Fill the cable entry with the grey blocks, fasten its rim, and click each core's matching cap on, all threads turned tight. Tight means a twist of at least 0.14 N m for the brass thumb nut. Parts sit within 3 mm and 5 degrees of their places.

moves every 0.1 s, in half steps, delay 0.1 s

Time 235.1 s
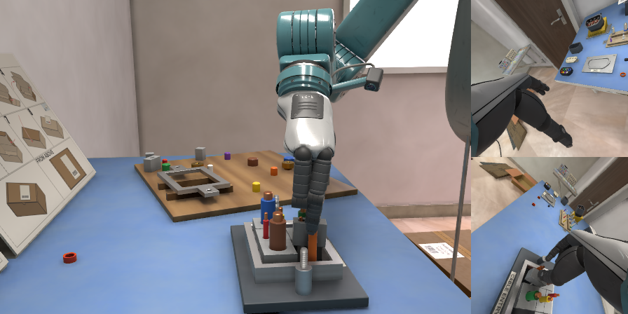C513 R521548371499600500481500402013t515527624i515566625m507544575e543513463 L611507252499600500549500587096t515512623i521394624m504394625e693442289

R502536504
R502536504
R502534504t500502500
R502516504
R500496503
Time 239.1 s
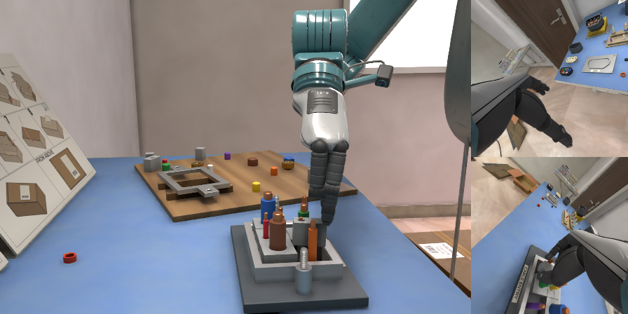C513 R526546378500600500481500402019t515524625i515571625m507544575e546513470 L611507252500600500549500587096t515512623i521394624m504394625e693442289

R500484500
hold
hold
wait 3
R491500489t500504500i500496500
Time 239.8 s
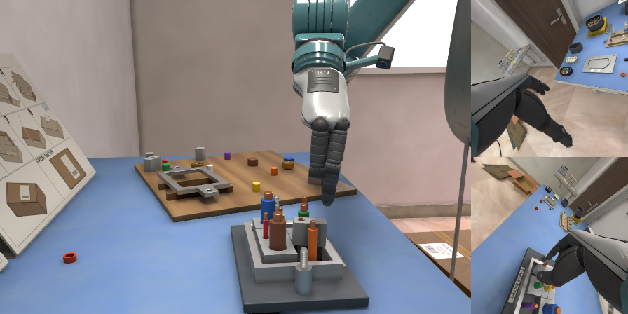C513 R526542378500600500481500402019t515524625i515571625m507544575e544512470 L611507252500600500549500587096t515512623i521394624m504394625e693442289

R478500479500498500500
R475500474t500502500i500499500
R475502477500500500500t500508498i500494499m500500499
R486506486t500501500i500499500
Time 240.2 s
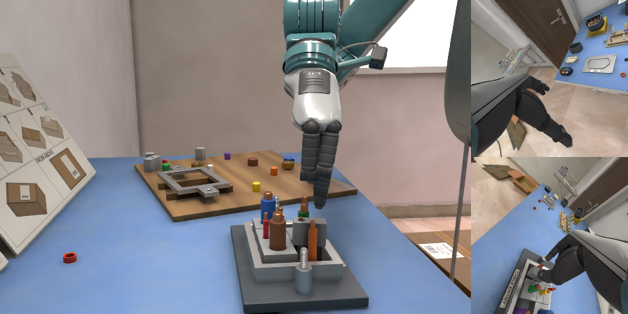C513 R523542374500600500482500402014t515527625i515568625m507544575e542511466 L611507252500600500549500587096t515512623i521394624m504394625e693442289

R495514496t500506499i500495499
R500522500t500497501i500501501
R500528500m500500501
R500532500
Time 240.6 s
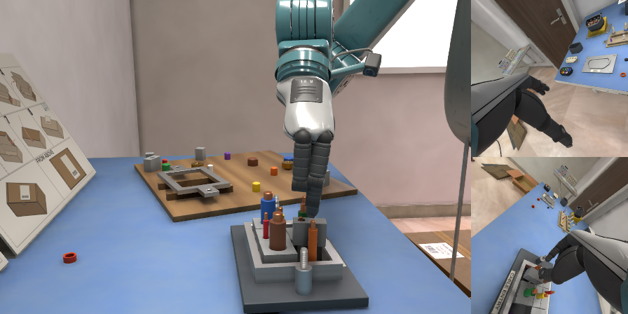C513 R521545373500600500482500402008t515531624i516564625m507543574e542512464 L611507252500600500549500587096t515512623i521394624m504394625e693442289

R502532501
R502528501
R502536504
R500538503
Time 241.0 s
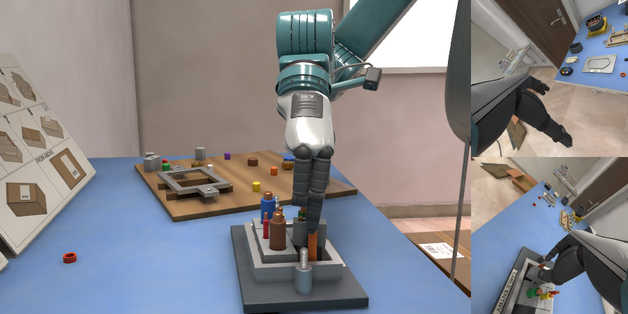C513 R521548372499600499482499402013t515527624i516566626m507543575e543513464 L611507252499600500549500587096t515512623i521394624m504394625e693442289

hold
Rt500501500
hold
R500534506
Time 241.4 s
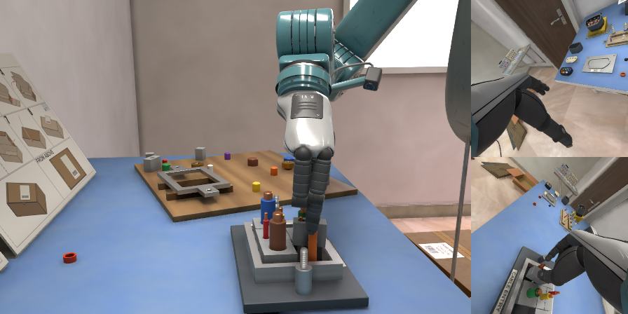C513 R521548372499600501482500402013t515527624i516566626m507543575e543513463 L611507252499600500549500587096t515512623i521394624m504394625e693442289

R502516504
R502496504
R500474503t500500501
R500456500
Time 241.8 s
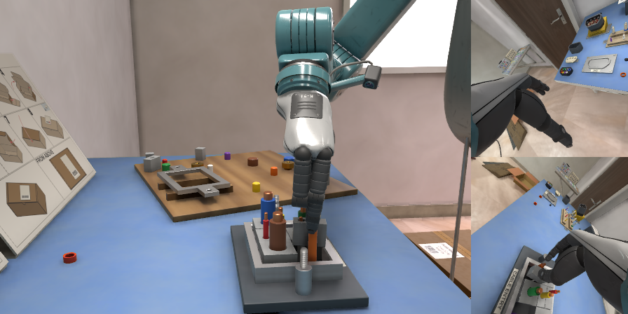C513 R521548373500600501482501402012t515528624i516566626m507543575e543513464 L610507252500600500549500587096t515512623i521394624m504394625e693442289

R500466500
hold
hold
R500500500
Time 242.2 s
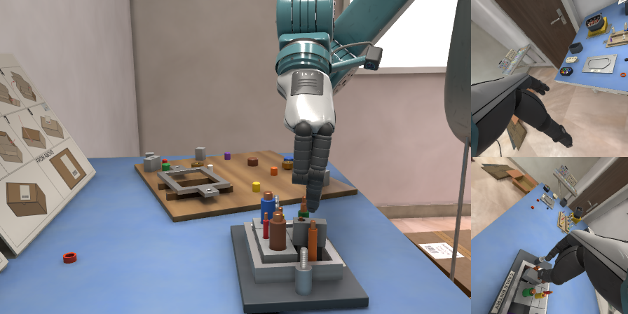C513 R521542373500600500482500402012t515528625i516566626m507543575e541511464 L611507252500600500549500587096t515512623i521394624m504394625e693442289

hold
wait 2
R509500508t500495500i499504500
R518500515
R521500518t500496500i500503500
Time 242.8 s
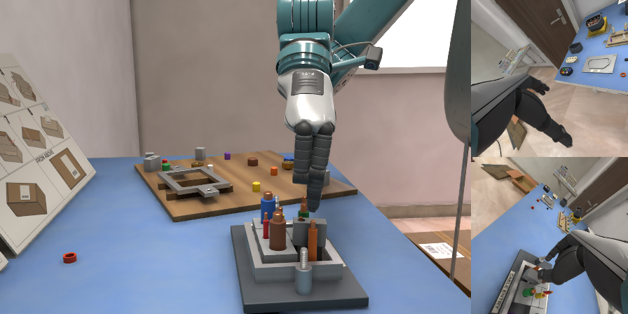C513 R522542373500600500482500402013t515527625i515567626m507543575e542511465 L611507252500600500549500587096t515512623i521394624m504394625e693442289

R521502515
R514510509
R505522504
R500530500
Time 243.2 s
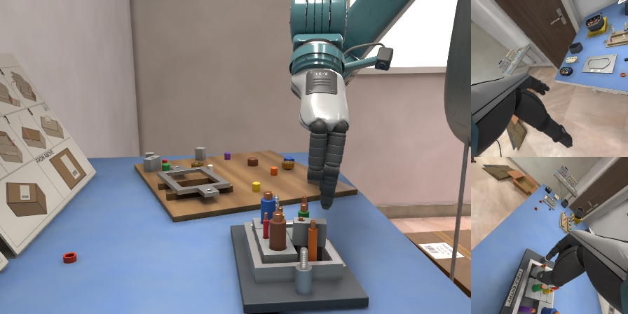C513 R526543376500600500482500402018t515523625i515570626m507544575e544512468 L611507252500600500549500587096t515512623i521394624m504394625e693442289

R500534500
R500530500
R500524503
R500512503
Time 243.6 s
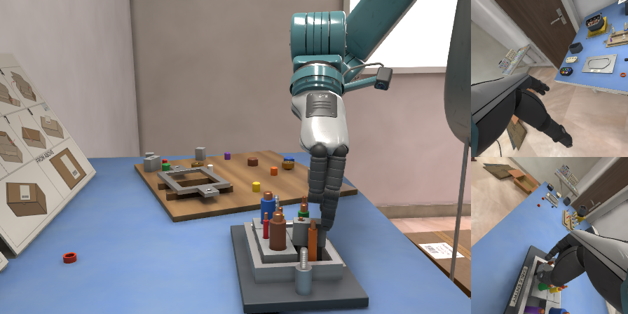C513 R526549377500600500482500402018t515523625i515570626m507544575e546513469 L611507252500600500549500587096t515512623i521394624m504394625e693442289

R500504506
R500500506
R503500505
R503500505
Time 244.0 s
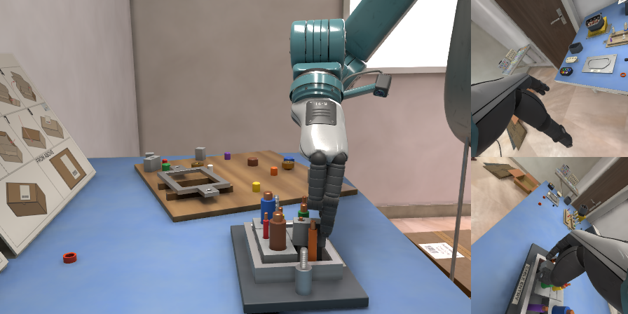C513 R526551377500600500482500402018t515523625i515570626m507544575e546514470 L611507252500600500549500587096t515512623i521394624m504394625e693442289

R503500505
hold
hold
R500498500i499499499
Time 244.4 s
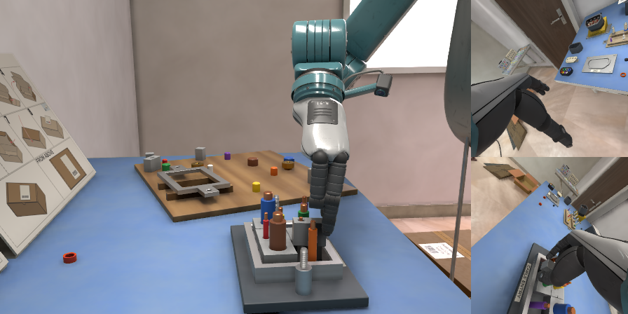C513 R526551378500600500482500402019t515523625i515571626m507544575e547513471 L611507252500600500549500587096t515512623i521394624m504394625e693442289

R501494498
hold
hold
hold
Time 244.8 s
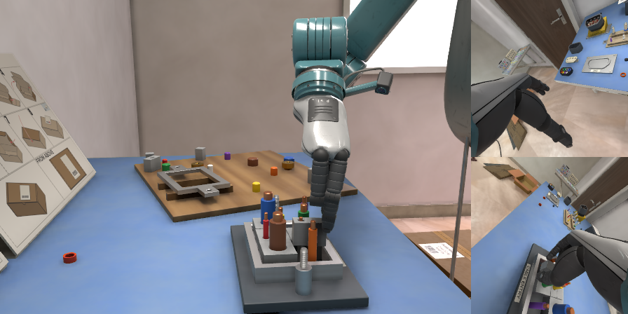C513 R527550378500600500482500402019t515523625i515570625m507544575e546513471 L611507252500600500549500587096t515512623i521394624m504394625e693442289

R500468500
R500442500i501500500
R500456500
R500484500
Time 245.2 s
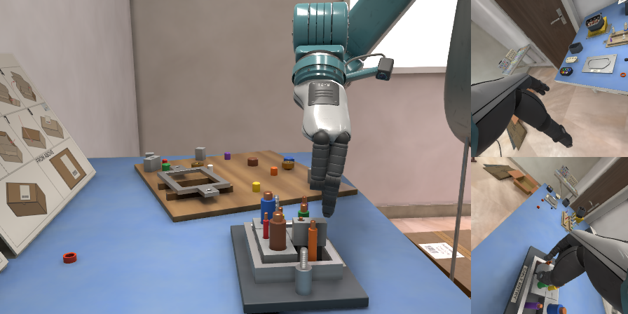C513 R527544378500600500482500402019t515523625i515570625m507544575e544512471 L611507252500600500549500587096t515512623i521394624m504394625e693442289

hold
hold
hold
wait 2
R491500495500472500500t500502500
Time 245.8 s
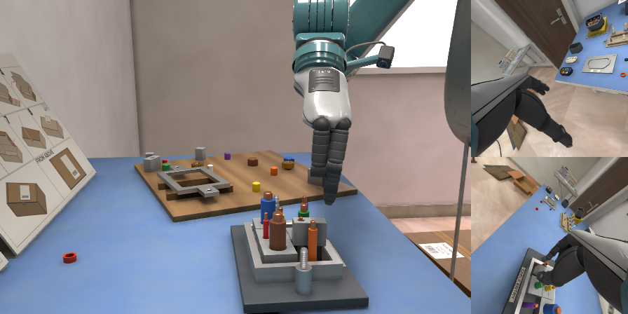C513 R527542378500600500482500402019t515523625i516570625m507544575e544512470 L611507252500600500549500587096t515512623i521394624m504394625e693442289

R484502491498448499500t501508498i500494499m500500499e468478486
R484508494498460499500t500502500i499499500
R496516499t500505499i500496499
R503524500t501512497i502489497m500500497
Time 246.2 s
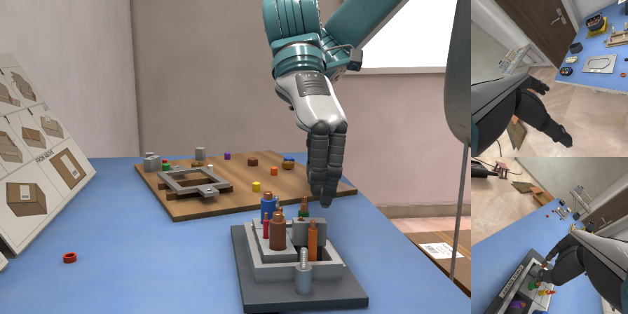C513 R524543377500600500507500400013t515527624i515567625m507544574e539509468 L610507252500600500549500587096t515512623i521394624m504394625e693442289

R503530500t500502500i500498500m499500500
R500532500t501506499i501494499m500500498
R497530500t499491502i498507502m500500502
R500526500
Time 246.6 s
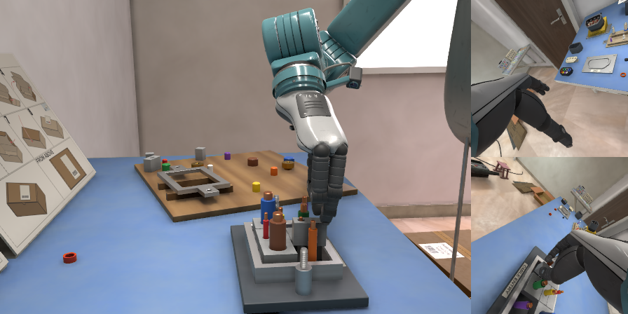C513 R524549377501600499507499400004t516533623i516561624m506543572e541510469 L611507252500600500549500587096t515512623i521394624m504394625e693442289

R502522501i498507502
Ri500503501
R500502500
hold
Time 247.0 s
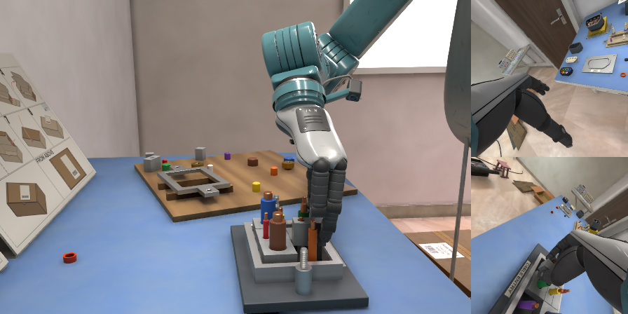C513 R524553377500600500507499400015t515526624i515568626m507544574e542511469 L611507252500600500549500587096t515512623i521394624m504394625e693442289

hold
Rt500506500i500494500
hold
Ri500494500
Rt500504500i500498500
Rt500504500
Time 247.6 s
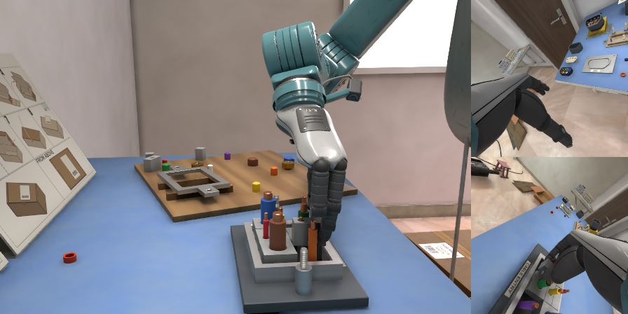C513 R524553377500600499507499400008t515531624i515564626m507544574e542511469 L611507252500600500549500587096t515512623i521394624m504394625e693442289

Rt501500500i500497499
Rt501503499i501493498
Rt501507498i502489497m500500497
Rt501510497i502487497
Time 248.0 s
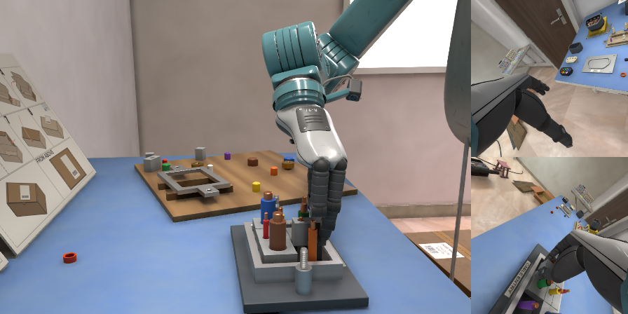C513 R524553377500600499507499400006t515532624i515562626m507544574e542511469 L611507252500600500549500587096t515512623i521394624m504394625e693442289

Rt501510497i502489497m500500497
Rt501511497i501489497m500500497
Rm500500497
Rm500500497
hold
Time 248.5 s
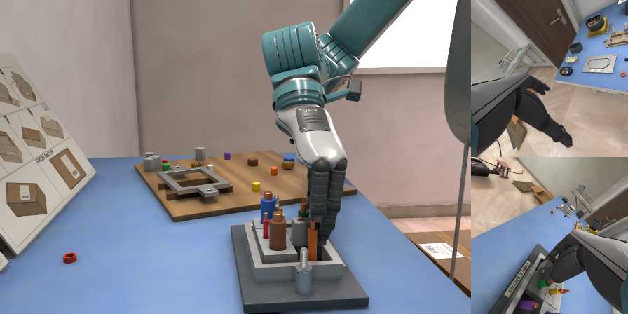C513 R524553377500600499507499400005t515532624i515561626m507544569e542511469 L611507252500600500549500587096t515512623i521394624m504394625e693442289

R500502500m500500497
R500504500
R500508500
R499510502m500500497
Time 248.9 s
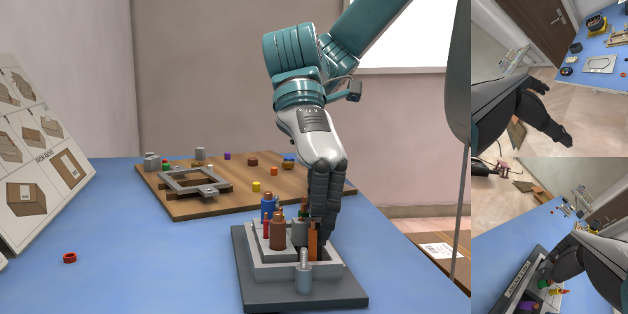C513 R524553377500600499507499400005t515532624i515560626m507544566e542511469 L611507252500600500549500587096t515512623i521394624m504394625e693442289

R499512502
R499514502
Rt501510497m500501498
hold
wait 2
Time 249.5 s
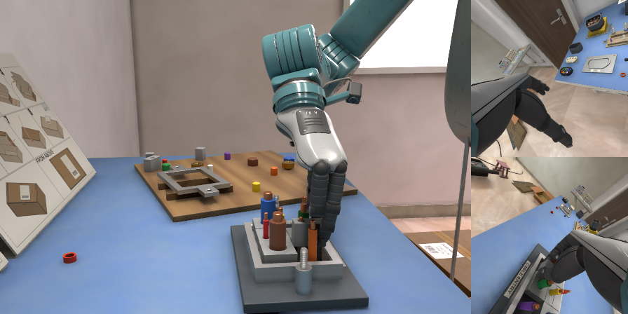C513 R524553377500600499507499400006t515532624i515560626m507545562e542511469 L611507252500600500549500587096t515512623i521394624m504394625e693442289

Rt500505499i501495499
Rt500501500i500500501
Rt500499500i500501500
Rt500498500i500501500
Rt500497500i500501499
Rt500497500i500502499
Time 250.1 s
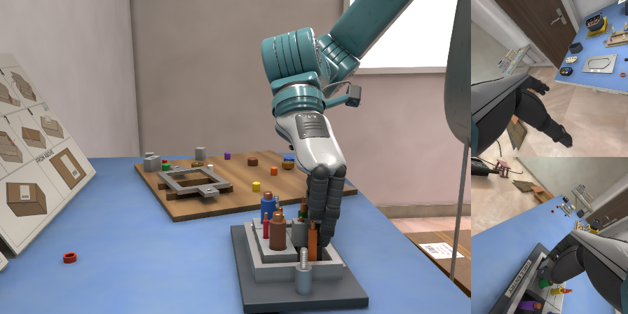C513 R524554377500600499507499400008t516530624i515562626m507545562e543511469 L611507252500600500549500587096t515512623i521394624m504394625e693442289

Rt500494500i500507499m500500502
R500502500t499493500m500499507
Rt499493500i500504500m500499506
Rm499500506
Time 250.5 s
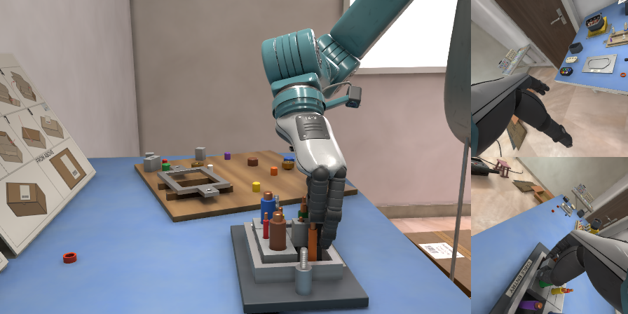C513 R524555377500600500507500400017t516525624i515569625m507544566e543512469 L611507252500600500549500587096t515512623i521394624m504394625e693442289

Rm499500506
Ri500499500m500500502
R500486500m500500502
R500464500t500501500m500500502
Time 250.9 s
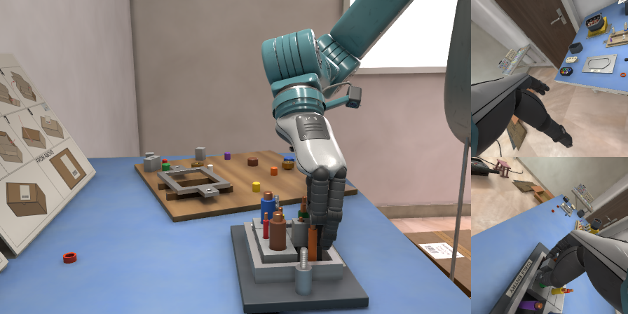C513 R524555377500600500507500400020t515522624i516569625m506544572e543512469 L611507252500600500549500587096t515512623i521394624m504394625e693442289

R500446500t500503500
R500440500t500504500
R500452500m500500501
hold
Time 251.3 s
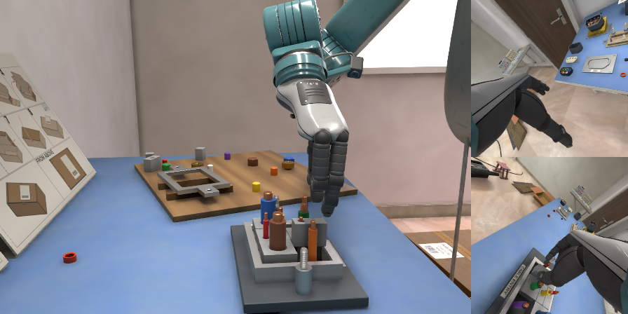C513 R524544377500600499507499400017t515524624i516568625m506544574e540509469 L611507252500600500549500587096t515512623i521394624m504394625e693442289

R500496500
hold
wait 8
R489500491502528501500t500502500i500498500
R480500480502556501500t501511498i501490498m500500498
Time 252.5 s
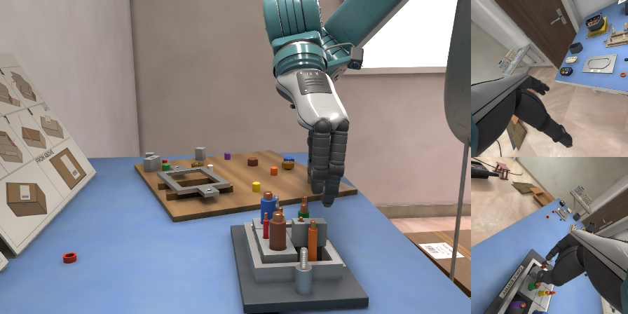C513 R524542377500600499507499400016t515525624i516568625m506543574e539508468 L611507252500600500549500587096t515512623i521394624m504394625e693442289

R478498476500568500500t500502500i500498500m500500501
R480500478500566500500t501511497i501489497m500500498
R488506487500542500500t499496501i499504501m500500501
R497514495
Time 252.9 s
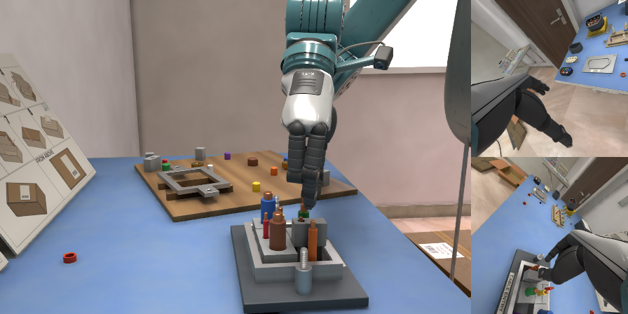C513 R520542373501600500463500407007t516531623i516563624m506543573e544513463 L611507252500600500549500587096t515512623i521394624m504394625e693442289

R500522500
R500528500502500501500m500500501
R500530500
R502530501
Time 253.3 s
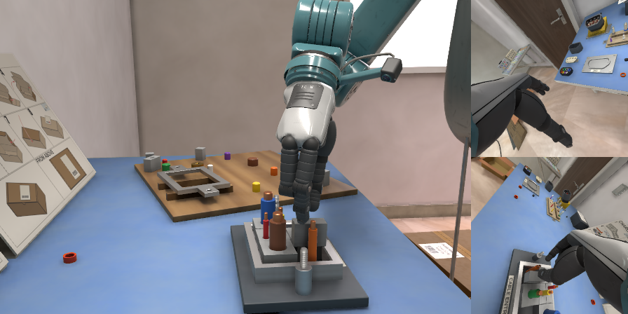C513 R519546372500600501457501410012t515528624i515566625m506543574e546515462 L611507252500600500549500587096t515512623i521394624m504394625e693442289

R502526501
R500528503500500500500
R499522502
Rt501499500
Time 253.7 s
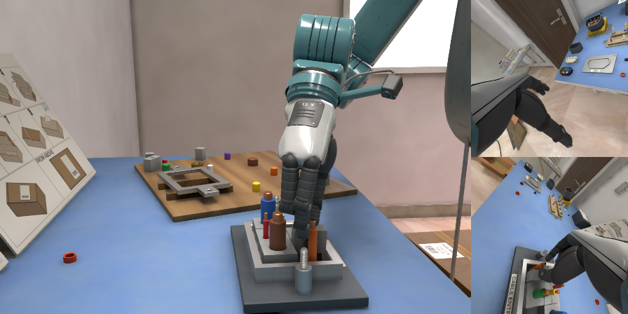C513 R520551372500600500457500410012t515528624i515566625m506543574e547516463 L611507252500600500549500587096t515512623i521394624m504394625e693442289

hold
hold
R500518503
R500530506t500499501
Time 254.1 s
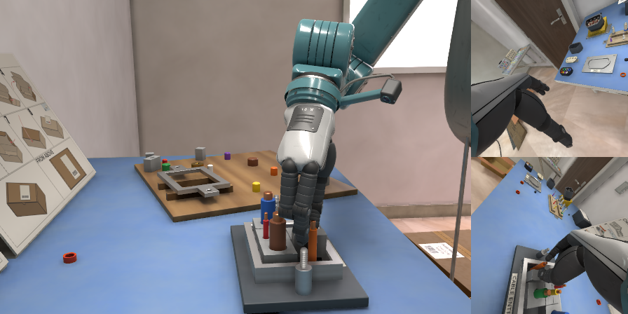C513 R519552372500600500457500410012t515528624i515566625m506543574e547516463 L611507252500600500549500587096t515512623i521394624m504394625e693442289

R502536507
R503532505t500498501
R503524505
hold
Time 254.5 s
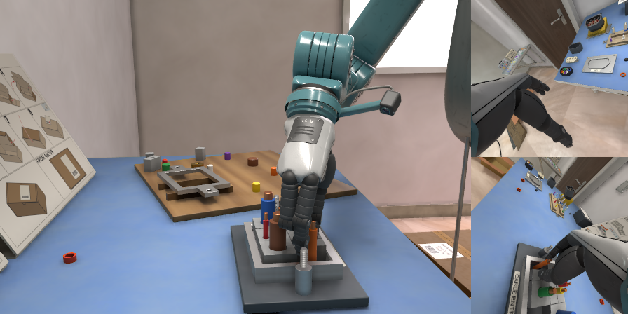C513 R520555372500600500457500410011t515529624i515566625m506543574e549517463 L611507252499600500549500587096t515512623i521394624m504394625e693442289

Rt501496501
hold
R502520504
R502498504
R502470504t501495502
R500442503t501496501
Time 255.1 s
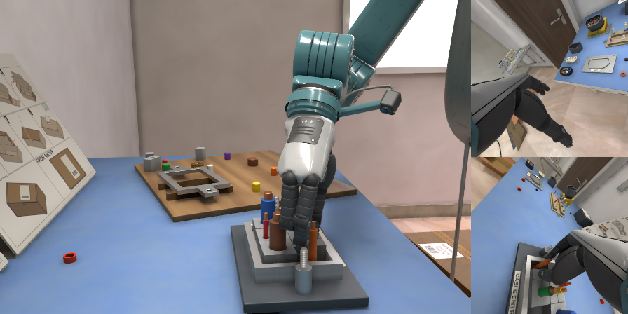C513 R520555373500600501457501410012t515528624i515566625m506543574e548517463 L611507252500600500549500587096t515512623i521394624m504394625e693442289

R502434501t500501500
R500458500
hold
hold
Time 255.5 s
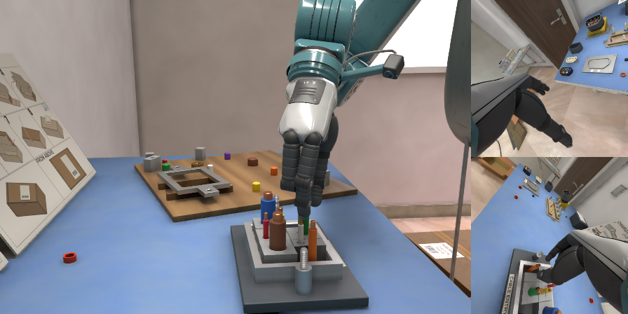C513 R520544373500600500457500410014t516526625i515566625m506543574e545515463 L611507252500600500549500587096t515512623i521394624m504394625e693442289

R500500500
R500498503t500499499i500503500
R497484516t500498499
R492472538500502500500
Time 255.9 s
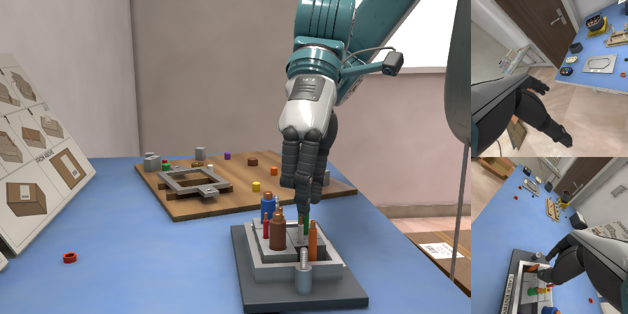C513 R520543374500600500457500410014t515526625i515567625m506543574e545514463 L611507252500600500549500587096t515512623i521394624m504394625e693442289

R482480577500506500500
R477496611500510500500
R473506629500512500500
R472508633500512500500
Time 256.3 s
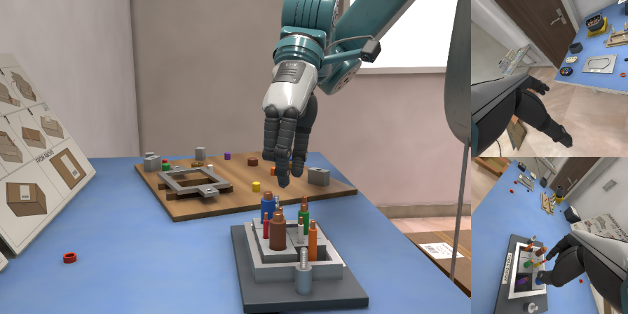C513 R516540392500600500452500412017t515525624i515569625m506543574e546511477 L611507252500600500549500587096t515512623i521394624m504394625e693442289

R473510634501514498500e537438620
R474510633501516498500e541426613
R482510624500516500500e540418599
R488510613500514500500e530404585
